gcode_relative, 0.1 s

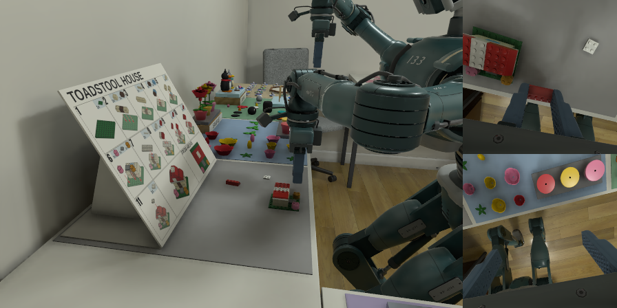R 329 -208 257, 0 0 -100, 0 -100 0, 110. L 362 180 39, -1 -1 -100, 6 -100 1, 31. Base. Camera 367 942 363, 18 -92 -35, -98 -20 1

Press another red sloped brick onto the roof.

T2 G91 G1 X0.5 Y0.0 Z5.0 A0.0 B0.0 C4.1 S0.9
